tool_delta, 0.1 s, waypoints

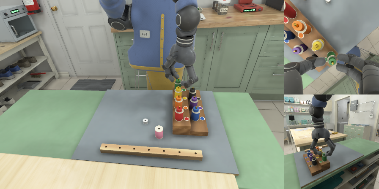R 123 403 598, -6 100 8, -60 -10 79, 28, tips 0 -27 158, 15 24 160, -15 23 160. Camera 509, -5 61 79, 100 9 0

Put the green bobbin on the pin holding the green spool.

R500501492500500500499t500501500i500502500m500502500
